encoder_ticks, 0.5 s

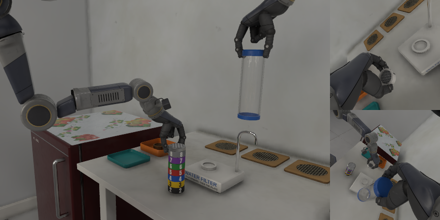R joints -9 101 91 43 -64 -116 -113, 592 -218 399, -1 0 -100, 2 100 0, 52, tips 15 13 124, 24 79 125, 7 80 125, -10 43 56, -22 42 51. L joints -13 22 -8 74 -3 -60 15, 564 50 76, -1 -5 -100, -99 13 1, 39, tips 15 -20 124, 24 -74 125, 6 -74 125, -10 -42 56, -22 -42 51. Torso joints 656. Base. Camera -76 -592 388, 67 72 -19, 73 -68 1
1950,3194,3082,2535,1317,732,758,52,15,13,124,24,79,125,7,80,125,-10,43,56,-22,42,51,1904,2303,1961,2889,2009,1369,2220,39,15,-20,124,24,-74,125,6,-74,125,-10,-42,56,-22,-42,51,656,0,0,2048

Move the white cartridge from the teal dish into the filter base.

1949,3195,3082,2537,1316,731,757,37,18,52,113,22,59,121,6,60,120,-10,43,56,-22,42,51,1768,2451,1931,2691,1928,1390,2419,24,20,-65,106,21,-49,118,5,-51,117,-11,-43,56,-21,-41,51,656,0,0,2048
